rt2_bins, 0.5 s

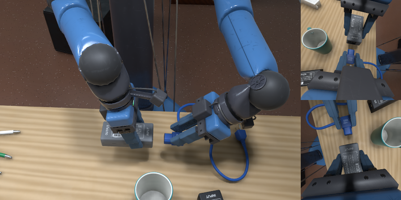R 469 -80 105, 6 25 -97, 97 -24 0, 52. L 496 12 112, -17 -68 -72, -97 24 0, 26. Base. Camera 850 -126 681, -63 13 -77, 20 98 0

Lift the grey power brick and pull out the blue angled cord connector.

0 127 121 98 128 128 128 142 128 126 97 130 128 128 253 128 128 128
